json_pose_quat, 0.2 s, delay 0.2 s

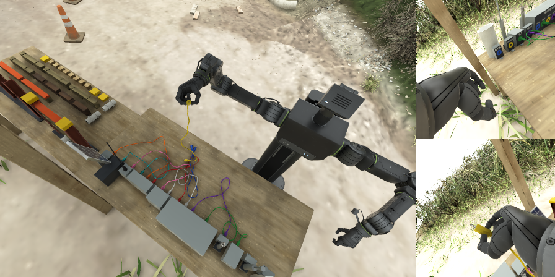R 502 -448 659, 74 62 -24, 64 -77 0, 3, tips 14 28 89, 15 49 91, 6 38 53, -8 36 47, -18 35 43. L 388 350 174, -2 -26 -97, -100 9 0, 16, tips 14 -20 90, 14 -59 92, 5 -36 62, -8 -34 55, -18 -33 50. Base. Camera 864 -182 1182, -48 -23 -85, -55 83 9
{"right": {"position": [0.502, -0.448, 0.659], "rotation": [0.209, -0.741, -0.269, -0.578], "gripper": 0.003, "thumb": [0.014, 0.028, 0.089], "index": [0.015, 0.049, 0.091], "middle": [0.006, 0.038, 0.053], "ring": [-0.008, 0.036, 0.047], "little": [-0.018, 0.035, 0.043]}, "left": {"position": [0.388, 0.350, 0.174], "rotation": [0.096, 0.669, -0.732, 0.090], "gripper": 0.016, "thumb": [0.014, -0.020, 0.090], "index": [0.014, -0.059, 0.092], "middle": [0.005, -0.036, 0.062], "ring": [-0.008, -0.034, 0.055], "little": [-0.018, -0.033, 0.050]}, "base": [0.000, 0.000, 0.000]}

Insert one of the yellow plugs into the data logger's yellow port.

{"right": {"position": [0.531, -0.386, 0.556], "rotation": [0.163, -0.830, -0.302, -0.439], "gripper": 0.000, "thumb": [0.017, 0.049, 0.076], "index": [0.020, 0.029, 0.076]}, "left": {"position": [0.388, 0.350, 0.173], "gripper": 0.015, "thumb": [0.014, -0.019, 0.090]}}
